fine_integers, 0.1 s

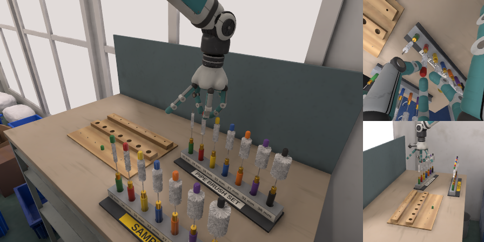R 706 -6 223, -4 5 -100, 0 -100 -5, 22, tips 0 -19 147, 113 -37 129, 11 15 146, -11 15 146, -113 -37 129. Base. Camera 288 -454 517, 52 71 -47, 81 -58 2
70570,-569,22325,-30905,40,606,2157,0,-1885,14652,11266,-3652,12916,1097,1514,14633,-1098,1527,14607,-11274,-3659,12930,0,0,0

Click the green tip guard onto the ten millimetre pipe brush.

69830,214,24715,-30908,-28,615,2168,0,-1892,14602,11296,-3671,12885,1050,1451,14624,-1127,1532,14597,-11247,-3644,12982,1,-1,-1
